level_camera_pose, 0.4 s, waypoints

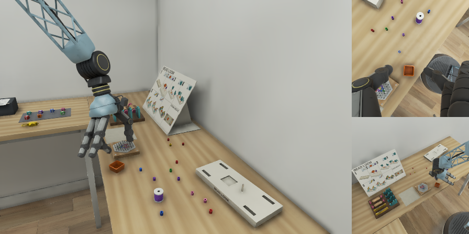R -199 406 698, 26 94 -21, -55 -4 -83, 79, tips 0 -58 176, 30 123 159, 0 45 178, -30 123 159. Base. Camera 529, 1 40 92, 100 -2 0
R450601424526594479445496417079t500500500i500500500m500500500r500500500 B500500500

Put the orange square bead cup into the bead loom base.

R446611429518598489445500416059t500516500i500501499m500495500r500501499
